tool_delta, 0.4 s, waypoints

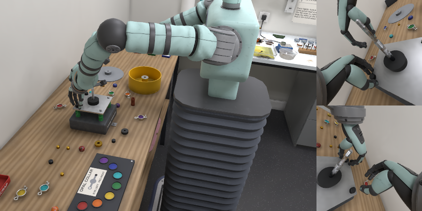R -281 664 1094, 0 100 0, -91 0 -41, 24, tips 13 21 104, 20 57 105, 5 58 105. L -280 707 1002, 0 100 0, 70 0 -71, 23, tips 12 -21 105, 20 -56 105, 5 -57 105. Base. Camera 822, 4 57 82, 100 -7 0

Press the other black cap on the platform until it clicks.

R500500500500500500501t500500501i500500500m500500500 L499499489500500500501t500500500i500499500m500499500 B500500500
